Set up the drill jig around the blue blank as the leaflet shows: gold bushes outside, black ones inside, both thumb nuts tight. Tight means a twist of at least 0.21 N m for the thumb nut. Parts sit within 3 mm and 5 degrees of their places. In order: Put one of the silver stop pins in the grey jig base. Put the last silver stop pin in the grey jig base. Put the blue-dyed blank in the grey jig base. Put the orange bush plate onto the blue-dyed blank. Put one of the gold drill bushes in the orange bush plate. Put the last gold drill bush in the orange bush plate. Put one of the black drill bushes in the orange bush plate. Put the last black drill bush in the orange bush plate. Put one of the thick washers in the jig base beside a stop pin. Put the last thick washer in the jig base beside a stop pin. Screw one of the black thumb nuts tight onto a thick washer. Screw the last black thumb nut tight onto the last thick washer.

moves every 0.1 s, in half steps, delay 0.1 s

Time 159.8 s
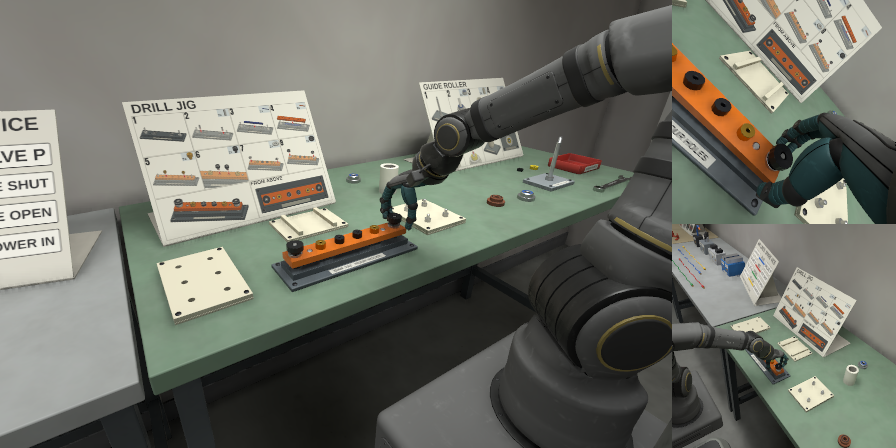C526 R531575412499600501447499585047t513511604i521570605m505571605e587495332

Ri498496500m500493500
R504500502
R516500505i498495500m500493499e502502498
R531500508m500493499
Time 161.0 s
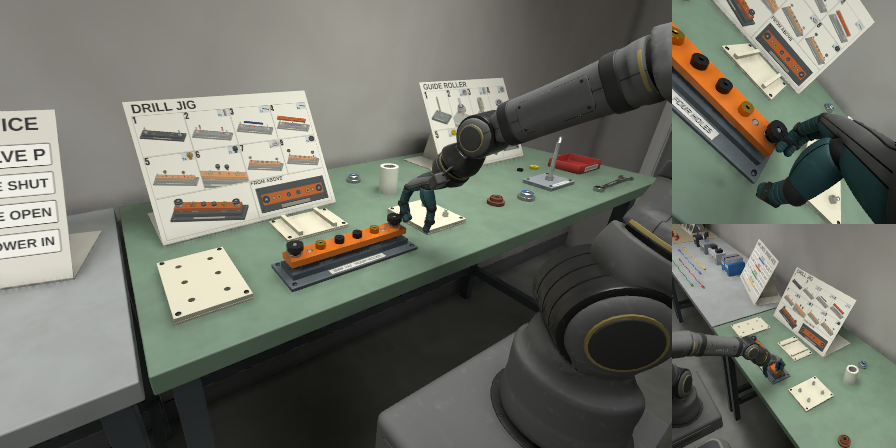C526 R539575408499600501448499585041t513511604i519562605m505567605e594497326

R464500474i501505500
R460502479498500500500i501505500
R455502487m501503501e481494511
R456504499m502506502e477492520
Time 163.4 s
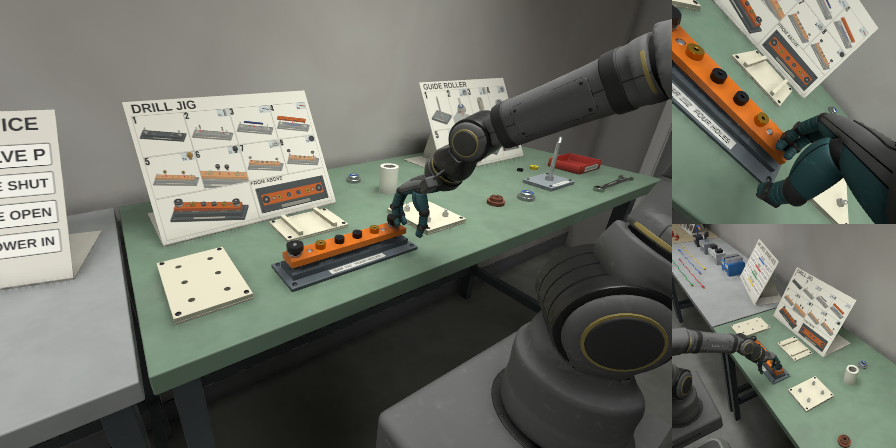C526 R533574404499600501448499585040t513511604i520566605m504562604e591496325

R465504514m502508501
R476502524i500501500m502508502
R490502531m501509502
R504502536m500508501
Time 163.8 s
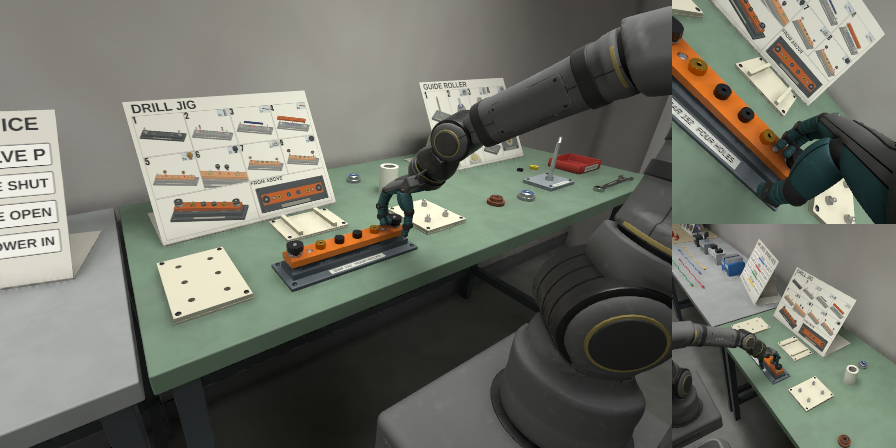C526 R528575406499600500448500585044t513511604i520567605m507569606e586495328

R518500535
R528500534m499502500
R538500532m498499500
R542500523m498495500
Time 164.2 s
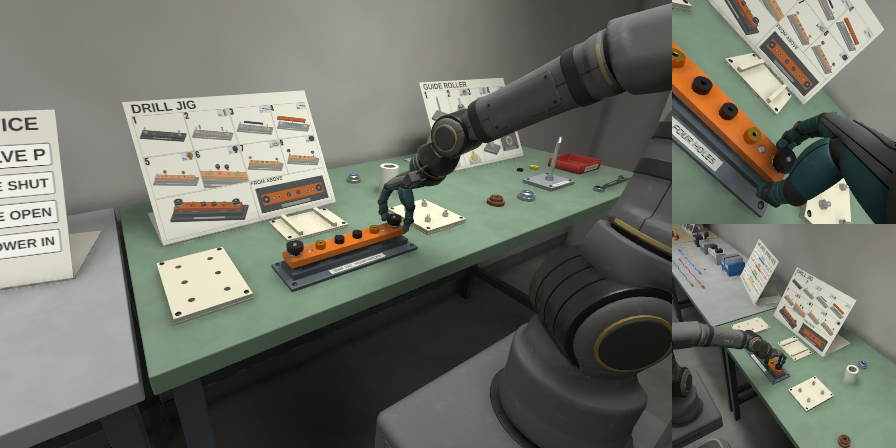C526 R531575412499600500447500585048t513511604i521569605m507574606e587495332

R545500513m498494500e520506495
R546500503i498494500m499495499
R537500489i498491500
R525500480i498489500
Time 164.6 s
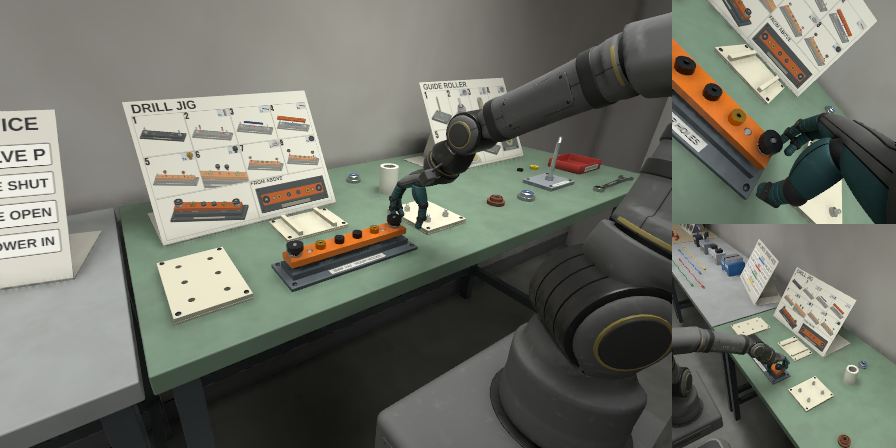C526 R538575413499600500448499585047t513511604i520574605m505568605e591496330

R510502471i499489500
R498500468
R484502465
R474500468i501499500
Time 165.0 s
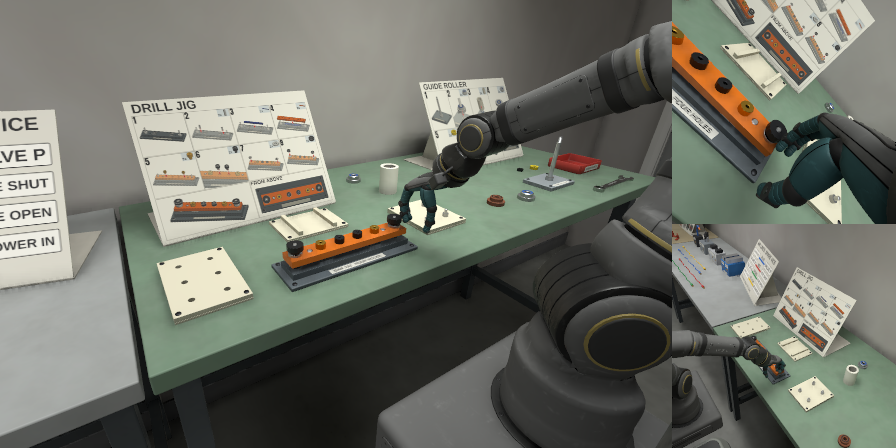C526 R539575408499600500448499585042t513511604i519563605m505568605e593497326

R464500472i501503500
R460500477i501504500e490496499
R455502487i501504500e483494509
R454504497m502504502e475492518
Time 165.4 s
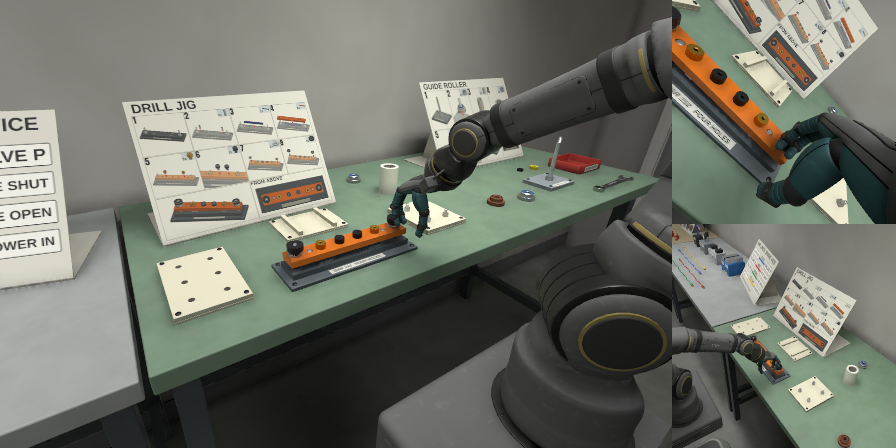C526 R533574403499600501448499585041t513511604i520566605m504563604e591496324

R463504513m502506502
R474504524i500501500m502507502
R490502533m501507501
R504500536m500501500
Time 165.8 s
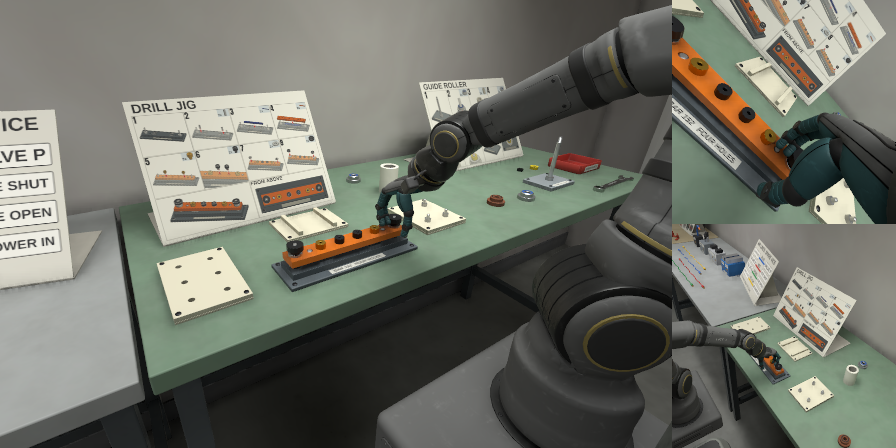C526 R528575406499600500448500585044t513511604i520567605m506569606e586495328

R519500537
R528500534500498500500
R526498530502490500500m498499500
R515498519504478502500m497495499
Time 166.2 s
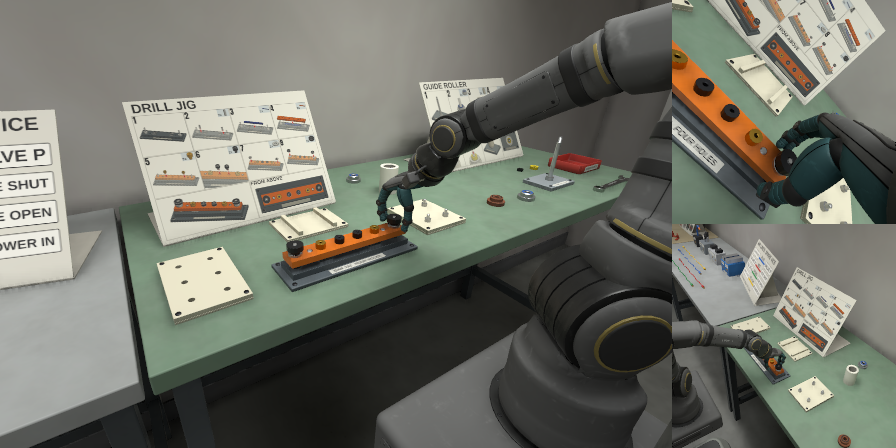C526 R530575412499600500446500584047t513511604i520568605m507573606e587495332

R505498512508468503500
R501500508508464503500m498494499
R499500508508464503500
R497500508508464501500
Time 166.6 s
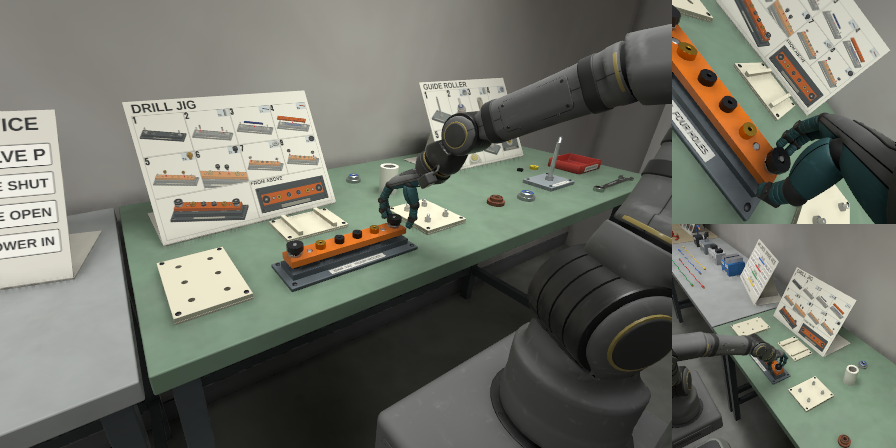C526 R531575413497600504430495571044t513511604i520568605m504567605e597500337

R495500508508464503500
R495500508506466504500m501500500
R496500506504476502500m501502500
hold
